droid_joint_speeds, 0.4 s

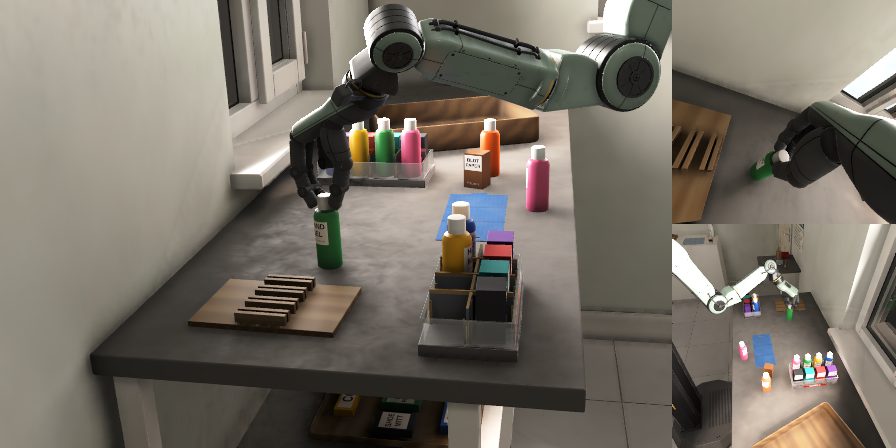R joints -26 17 93 -30 -88 52, 632 167 111, 0 0 -100, 86 -51 0, 15, tips 19 38 148, 31 73 150, 8 72 150, -13 49 77. Torso joints 775. Base. Camera 393 1310 482, 18 -92 -34, -98 -17 -6

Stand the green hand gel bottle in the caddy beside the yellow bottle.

[0.04, 0.00, 0.34, 0.23, -0.06, -0.59, 1.00, 0.000, 0.000, 0.000, 0.000, 0.000, 0.000, 0.000, 0.000, 0.000, 0.000, 0.000, -0.006, 0.000, 0.000, 0.000, 0.000]
